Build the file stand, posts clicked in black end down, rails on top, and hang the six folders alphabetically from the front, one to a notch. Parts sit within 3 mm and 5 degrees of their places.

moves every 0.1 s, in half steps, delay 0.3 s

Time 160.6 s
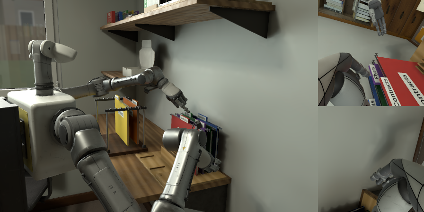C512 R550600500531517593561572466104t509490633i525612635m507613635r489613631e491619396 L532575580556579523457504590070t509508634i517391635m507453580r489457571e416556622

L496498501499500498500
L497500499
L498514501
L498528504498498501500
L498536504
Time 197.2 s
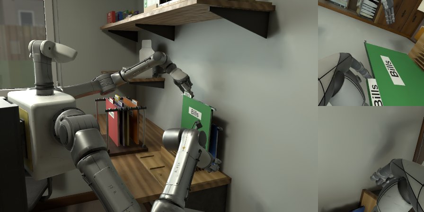C512 R550599501531517594561572466104t509490633i525612635m507613635r489613631e491619396 L540559608552583521457504590054t511499634i519404636m507451568r489453560e425549614

Lt504468499
L493496500t504467499
Lt504467499
Lt504468499
Lt504468498
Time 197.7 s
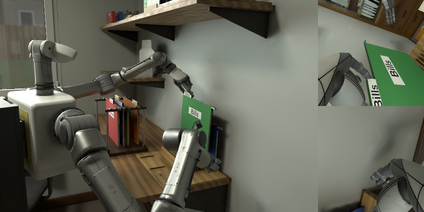C512 R550599500531517594561572466104t509490633i525612635m507613635r489613631e491619396 L539559608552583521457505590054t511499634i518404636m507451568r489453560e424550615

hold
L492494498
L481484496501500497500
L466472492503498498500
L446454488505496497500
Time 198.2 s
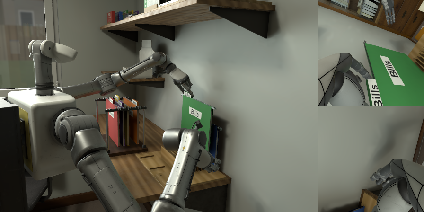C512 R550599501531517594561572466104t509490633i525612635m507613635r489613631e491619396 L539559608552583521457505590054t511498634i518404636m507451568r489453560e424550615

L430440482508496494500
L419430480510496493500e443472537
L413424479511496495500
L410422479511496495500
L412422478511496495500
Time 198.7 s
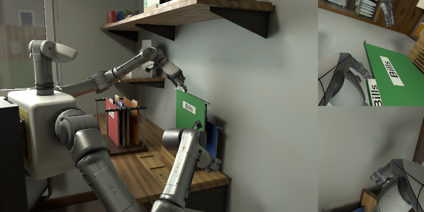C512 R550599501531517594561572467104t509490633i525612635m507613635r489613631e491619396 L525547605554579529454499589054t511498634i518404636m507451568r489453560e413546623

L413422479511498495500
L413420479512498497500
L414418481512498497500
L414416481513500498500
L417416481513500498500
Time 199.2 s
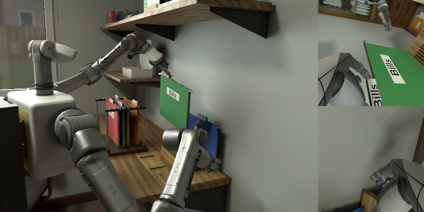C512 R550599500531517594561572466104t509490633i525612635m507613635r489613631e491619396 L505529601556573539451491587054t511498634i518404636m507451568r489453560e401538628

L417414481516502499500
L418412483517504500500t507468499i500531497
L419412485516504502500t507468499
L422410485516504502500t507468499e468436478
L422410485517506503500t507468499
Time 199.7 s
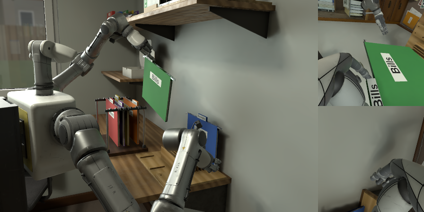C512 R550599501531517594561572466104t509490633i525612635m507613635r489613631e491619396 L482505596558564550451477584054t511498634i518404636m507451568r489453560e388521628

L421408486519506504500t507469499i500531497
L423410490518508505500t507469499
L421414498515508504500t507469499
L416422509513508505500t507468498e449446472
L409436530511506505500t507469498e424452477
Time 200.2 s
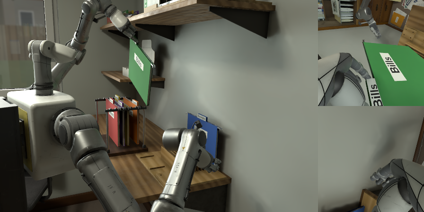C512 R550599500531517594561571466104t509490633i525612635m507613635r489613631e491619396 L462482592559557557457462582054t511498634i516403636m507451568r489453560e380505621

L405454548503504505500t507469498e420472489
L411484568495502506500t507469498e434504509
L425510582487498506500t506469499e430520518
L441534591482496505500e425532522
L451546591479496502500e436542527
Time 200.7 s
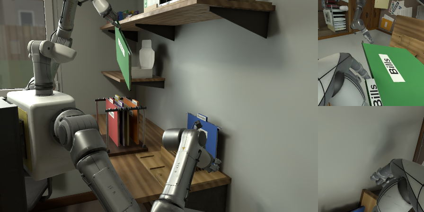C512 R549599500531517594561571467104t509490633i525612635m507613635r489613631e491619396 L440469601559557557464456582054t511498634i515403635m507451568r489453560e362497618

L456552588478494503500e446548527
L459556586478494503500
L462558586478494503500
L460558587477494501500
L460556587475494502500
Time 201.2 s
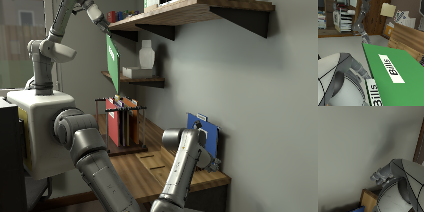C512 R550599501531518594561571466104t509490633i525612635m507613635r489613631e491619396 L427482626555569547462470588054t511498634i515403635m507451568r489453560e345508624

L462556586476494504500
L464554582478494503500e481526508
L468552577479494502500e483520504
L472542565482494502500e497516507
L474532551485496503500
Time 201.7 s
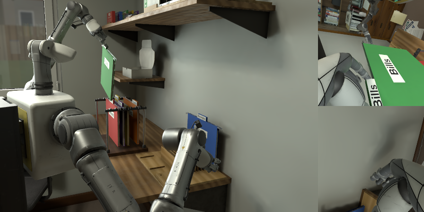C512 R549599501531518594561571466104t509490633i525612635m507613635r489613631e491619396 L418499649551579534458488590054t511498634i515404636m507451568r489453560e337519628

L483524536489496502500
L487516523493498500500
L492506510
hold
hold
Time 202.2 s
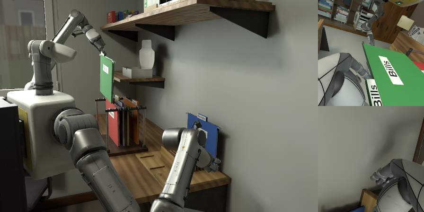C512 R550599501531518593561571466104t509490633i525612635m507613635r489613631e491619396 L412508662549583526455498590054t511498634i515404636m507451568r489453560e336522629

hold
hold
hold
L498494494
L500494493
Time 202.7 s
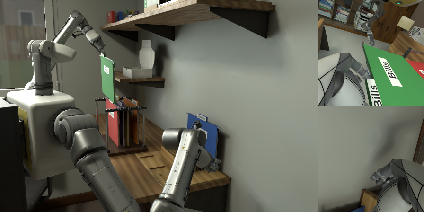C512 R550599501531518593561571466104t509490633i525612635m507613635r489613631e491619396 L412508663549583526455498589054t511498634i515404636m507451568r489453560e336522629

Lt504468498i502531497
Lt504468498
Lt504468498
L498498497t504468498
L498506497499502503500t503469498i502531497
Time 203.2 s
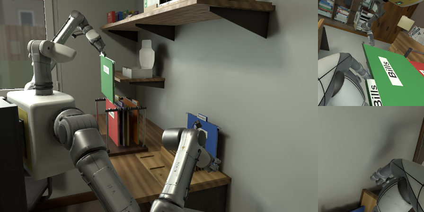C512 R550599501531518593561571466104t509490633i525612635m507613635r489613631e491619396 L412508662549583526455498589054t511498634i516404636m507451568r489453560e336522629

L498518497500504507500t503469498
L499528496t503469498
L500534493t504469499
L499526488t504469499
L502514482t503469499
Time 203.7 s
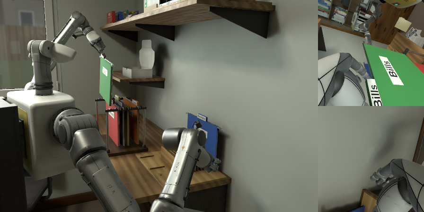C512 R550599501531518593561571466104t509490633i525612635m507613635r489613631e491619396 L413512662546585526457496590054t511498634i516403636m507451568r489453560e336524630

L504506478t504468498
L505506479t503468498
L504514488t503468498
L499524496t503468498
L496538501t503468498
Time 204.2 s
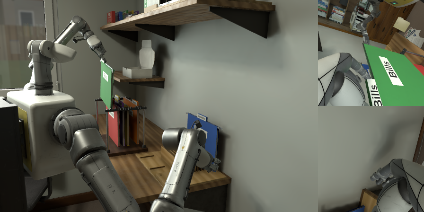C512 R549599501531518593561571466104t509490633i525612635m507613635r489613631e491619396 L414518659546585526457495590054t511498634i517404636m507451568r489453560e331526629

L493546505t503468499e474512494
L491562511496500498500t503468499
L488576518493500497500t503467498
L487586523491500497500t503467498
L487590523489500495500t504468498
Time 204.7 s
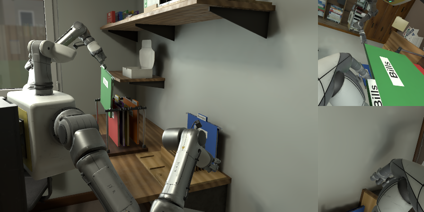C512 R549599501531518594561571466104t509490633i525612635m507613635r489613631e491619396 L413530660546585526457495590055t511499634i517404636m507451568r489453560e324530628

L488592518491500494500t504468498
L491592511492500496500t504468498
L495590506493500497500t504468499
L497588502494500499500t504468499e488510496
L497574499t504468499
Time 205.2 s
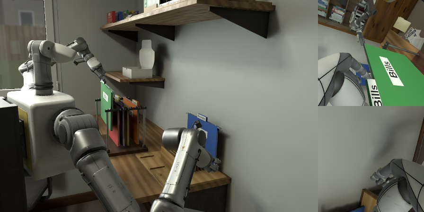C512 R549599501531518593561571466104t509490633i525612635m507613635r489613631e491619396 L411555666549585521457503590054t511498634i517404636m507451568r489453560e316536626

L496556498t504468498
L498538497t504467498
L498526497t504467498
L499520496t504468498
L499516496t504468499
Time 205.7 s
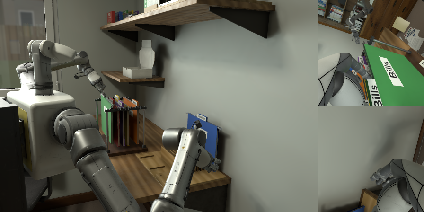C512 R549599501531518593561571466104t509490633i525612635m507613635r489613631e491619396 L410574667549585519457504590054t511499634i517404636m507451568r489453560e313538625

L498508497t504468499
Lt504468499
Lt504468498i502530497
Lt504467498
L501500497500500500500t503474499i502524498
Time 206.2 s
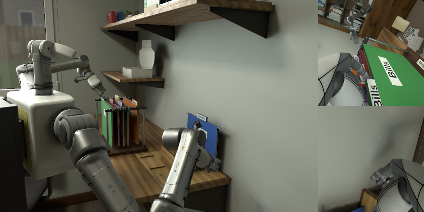C512 R549599501531518593561571466104t509490633i525612635m507613635r489613631e491619396 L410578666549585519457505590054t511499634i516404636m507451568r489453560e313539625

L501498497t501490501i500509500
Lt500501500i499500500
Li500499500
hold
Lt500500501i500499500
L499494498t500502500i500498500
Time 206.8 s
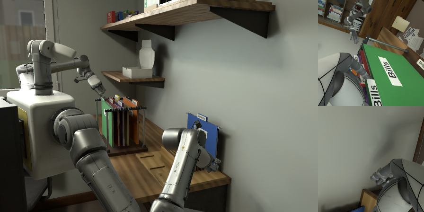C512 R549599501531518593561571466104t509490633i525612635m507613635r489613631e491619396 L410578666549585519457505590058t510501634i516402635m507451568r489453560e313539625

L501476497t499506500i500492500m500501503r500501503
L507454495t499508499i500489500m500502507r500502506
L535444484502500499500t499505499m500502508r500503507
L567448471t500501500m500501507r500502507
L592458464m500499505
L601466463m500499504r500500503e566504530
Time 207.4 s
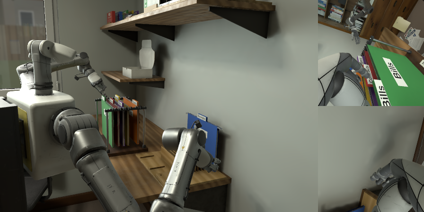C512 R549599501531517593561571466104t509490633i525612635m507613635r489613631e491619396 L413570665549585519457505590070t509509633i516391635m507454574r489456566e315538626

L601472460501502497500e571504529
L600472459r500500501e574504527
L599476457e573504523
L599482457502500496500e577502520
L598488452e576502516
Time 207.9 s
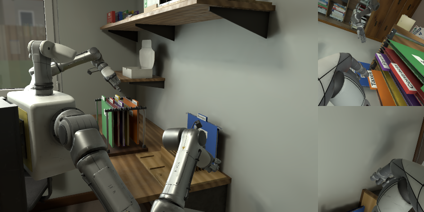C512 R550599501531518593561571466104t509490633i525612635m507613635r489613631e491619396 L440562656550585518458505591070t509508634i516390635m507453580r489457571e332540634

L599492450e578500512
L598498448501500497500
L596500449
L595506447501500497500
L593510444502500496500e579504499
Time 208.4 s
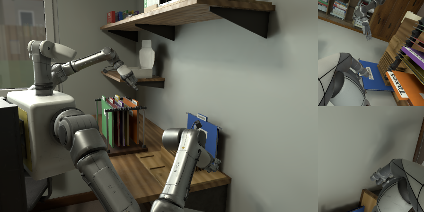C512 R550599501531518593561571466104t509490633i525612635m507613635r489613631e491619396 L467559644550584519458505591070t509508634i516390635m507453580r489457571e353540638

L592514443502498496500e579500495
L592516443e581502491
L590518441e583506487
L590518441501500497500e587504482
L590520444e586508478
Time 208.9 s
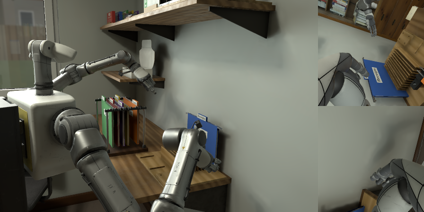C512 R550599501531518593561571466104t509490633i525612635m507613635r489613631e491619396 L493562629551584520458504591070t509508634i516390635m507453580r489457571e375540637

L590520444501498494500e587510475
L589520442e583510470
L589520442e588506462
L590518444
L590520444502500496500
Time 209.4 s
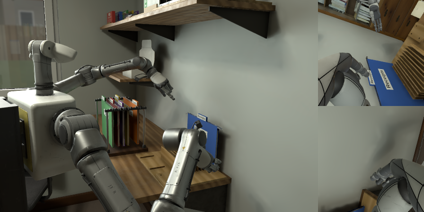C512 R550599501531518593561571466104t509490633i525612635m507613635r489613631e491619396 L518567613552583520457505590070t509508634i516390635m507453580r489457571e397541631

L590520444
L588520445502498496500e587512436
L583518448e583506429
L574516452
L557512463
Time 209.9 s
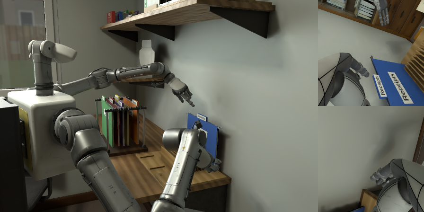C512 R550599501531518593561571466104t509490633i525612635m507613635r489613631e491619396 L543572598553582521457505590070t509508634i516390635m507453580r489457571e421543617

L537508477
L516504492
L502502499
hold
hold
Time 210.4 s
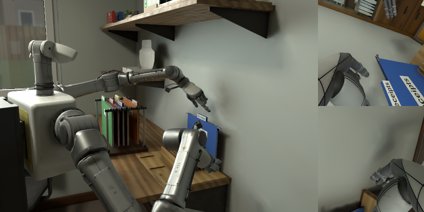C512 R550599500531517593561572466104t509490633i525612635m507613635r489613631e491619396 L557575589554582522457504590070t509508634i516390635m507453580r489457571e434545603

hold
hold
L494498502
hold
hold
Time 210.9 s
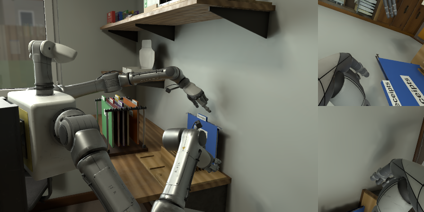C512 R550599500531517594561572466104t509490633i525612635m507613635r489613631e491619396 L557575589554581522457504590070t509508634i516390635m507453580r489457571e435545603

L494498502
hold
hold
L497512499
L498526501
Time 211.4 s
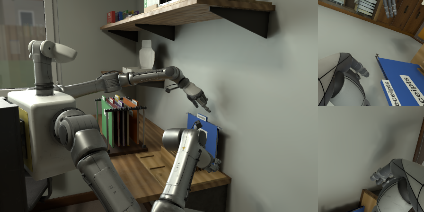C512 R550599500531517594561571466104t509490633i525612635m507613635r489613631e491619396 L557576590554581522457504590070t509508634i516390635m507453580r489457571e434545603

L498538501498500501500
L496538501t500499500i500504501
L496534501t501495500i501507501
L496524501
L496512498t501496500i500504500
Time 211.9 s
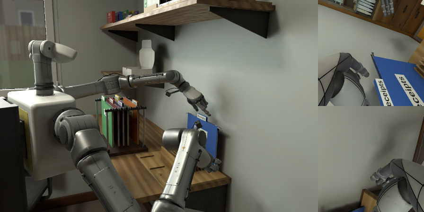C512 R550599501531517594561572466104t509490633i525612635m507613635r489613631e491619396 L557583590553582521457505590069t509508634i516391635m507453580r489457571e434549604

Lt501496500i500503500
Lt501495500i500504500
hold
Lt500501500i500503500
Lt500499500i500499500
Lt500488501i500509501m500500499r500500499
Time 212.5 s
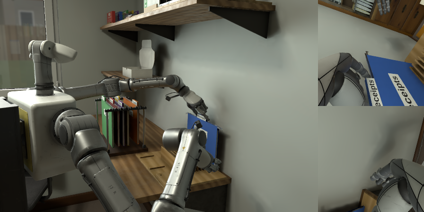C512 R550599500531517594561571466104t509490633i525612635m507613635r489613631e491619396 L557587590553582521457505590057t510500634i517400636m507453580r489457571e434552604

Lt501476500i501521500m500500496r500500497
Lt502467498i502530498
Lt501469498m500500497r500500497
L494494499t501469498m500500497r500500497e505492494
L494478499t501469498i501529498m500500497r500500497
L496456501t501469498m500500497r500500497
L494426499t502469498m500500497r500499497
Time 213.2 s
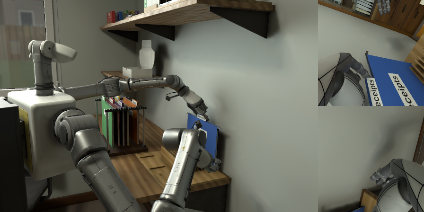C512 R550599501531517594561571466104t509490633i525612635m507613635r489613631e491619396 L557587590553582521457505590053t511497634i517403636m507453576r489457568e434551604

L493404497t501469498m500500497r500499497
L492402498t501469498m500500497r500499497
L493414500t501469498m500500497r500499498
L494436499t501469498m500499498e515464468
L496458498t501469498m500499498r500498499e511472473
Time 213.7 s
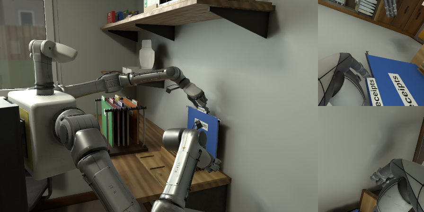C512 R550599501531517594561572466104t509490633i525612635m507613635r489613631e491619396 L557571590554582521457505590053t511497634i517403636m507453571r489456563e435542601

L496478501t501469498
Lt501469498
Lt501469498
L493496500t501469498
L491494501t501469498
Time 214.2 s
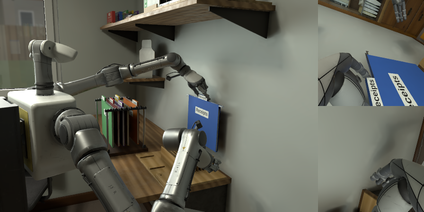C512 R550599500531517594561572466104t509490633i525612635m507613635r489613631e491619396 L557559590553582521457505590054t511497634i517403636m507452568r489453560e437536597

L477484506502498499500t501469498
L459472514505496497500t501469498
L435460522507494495500t501469498
L418450529507492495500t501469498
L409444533508490497500t501469498e421462558
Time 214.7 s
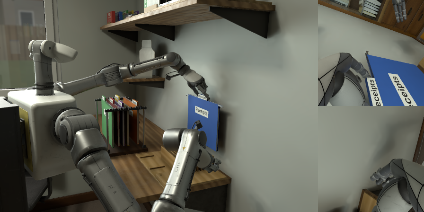C512 R550600500531517594561572466104t509490633i525612635m507613635r489613631e491619396 L555558591554581523456504590054t511497634i517403636m507452567r489453560e432534603

L408442531509490496500t501469498e420458550
L409442530509492496500t501469498e420462542
L410440532509492496500t501469498e420466535
L408440536509492496500t501469498e421468530
L408442536508492497500t501469498e420472525
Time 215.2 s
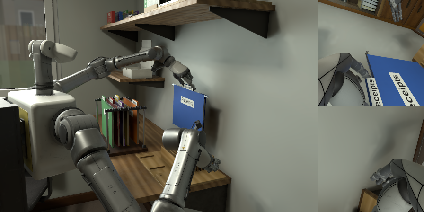C512 R550599501531517594561571467104t509490633i525612635m507613635r489613631e491619396 L534545599555577533449499586054t511497634i517403636m507452567r489453560e409525619

L408440536509490496500t501469498e423472521
L409440533509490496500t501469498e424474516
L409440533509490496500t501469498e424476513
L409440533509492496500t501469498e426478509
L410440535509490496500t501469498e428480505
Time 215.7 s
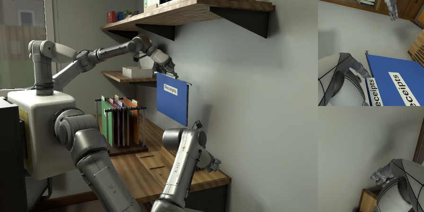C512 R550599501531517594561571466104t509490633i525612635m507613635r489613631e491619396 L511530609555571544442495581054t511497634i517403636m507452567r489453560e387517626

L410442535509490496500t501469498e429484502
L409442538508492497500t501469498e430488500
L409446540506494498500t501469498e430492500
L409452548t501469498e432498500
L410458552499500498500t501469498e435504501
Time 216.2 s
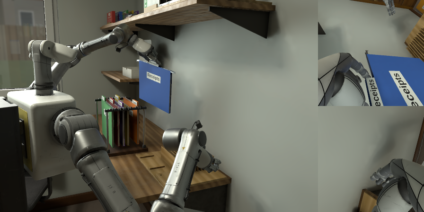C512 R550599501531517594561572466104t509490633i525612635m507613635r489613631e491619396 L488515619554565554435491575054t511497634i517403636m507452567r489453560e365512628

L410468564493504500500t501469498e441512502
L413476571488508503500t501469498e450514501
L418488578482514505500t501469498
L423498582477518506500t501469498
L434506584476520507500t501469498
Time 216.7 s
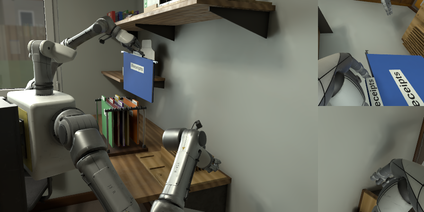C512 R550599501531517594561571466104t509490633i525612635m507613635r489613631e491619396 L464505633554565553435493575054t511497634i517403636m507452567r489453560e347514628

L443512580474522508500t501469498
L459516567474520508500t501469498
L468516553478516507500t501469498e539502507
L479512536485512506500t501469498e537498504
L487508523491510504500t502469498e532500500
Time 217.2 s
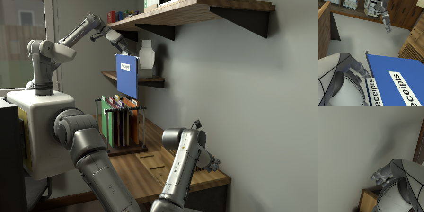C512 R550599501531518593561571466104t509490633i525612635m507613635r489613631e491619396 L447507653558577528449507586054t511497634i517403636m507452567r489453560e347520630

L492504510t502469498
L496498501498500501500t502469498
L498496497t502469498
Lt502469498
Lt502469498
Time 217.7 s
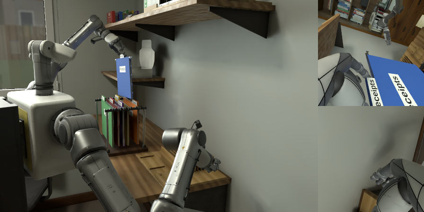C512 R550599501531518593561571466104t509490633i525612635m507613635r489613631e491619396 L443511661557581515456515589054t511497634i517403636m507452567r489453560e352519631

Lt502469498
L499496496t502469498
Lt502469498
L498496494t502469498
Lt502469498
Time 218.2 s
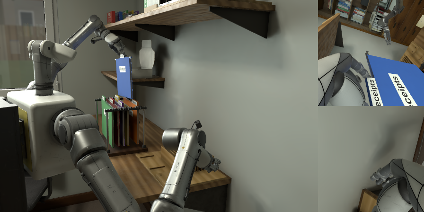C512 R550599501531518593561571466104t509490633i525612635m507613635r489613631e491619396 L443511661557581515456515588054t511497634i517403636m507452567r489453560e352519631

Lt502469498
Lt502469498
L499502498t502469498
L504514499t502469498
L504526499t502469498
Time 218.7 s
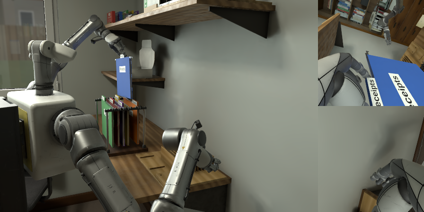C512 R550599501531518593561571466104t509490633i525612635m507613635r489613631e491619396 L443511660557581515456515588054t511497634i517403636m507452567r489453560e352519631

L500534500t502469498
L495528503t502469498
L491518508t502469498
L490508514t502469498
L490506514t502469498
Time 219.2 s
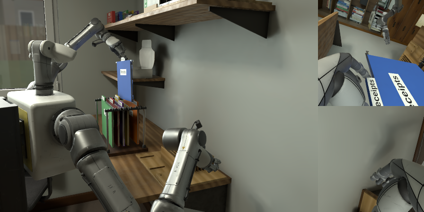C512 R550599501531518593561571466104t509490633i525612635m507613635r489613631e491619396 L444516661557581515456515588054t511497634i517403636m507452567r489453560e350522632

L492510510t502469498
L495520503t502469498
L498532497t502469498
L499544491t502469498e478516503
L501556487503500501500t502469498e472518502
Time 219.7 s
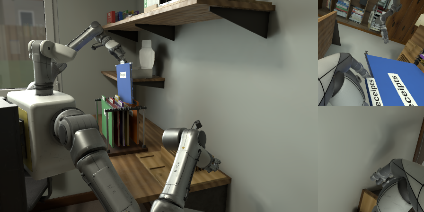C512 R550599501531517593561571466104t509490633i525612635m507613635r489613631e491619396 L443521664557581514456515588054t511497634i516403636m507452567r489453560e349525633

L504568478506502501500t502470498e470522501
L506578474507500503500t502469498e470524501
L506582474508500504500t502469498e471524500
L506584477508500502500t501469498e475524502
L504586481508500502500t501469498e477522501
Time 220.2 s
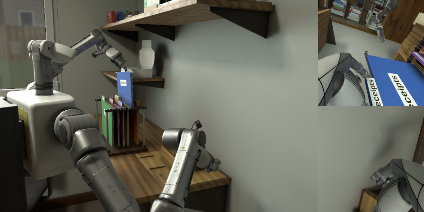C512 R550599501531518594561571466104t509490633i525612635m507613635r489613631e491619396 L444536661556581516456513589054t511497634i517403636m507452567r489453560e340531633

L502586484507500503500t501469498e482522502
L500584490t501469498e488522503
L500578493504502502500t501469498e492520503
L499568496t501469498
L501550497t501469498
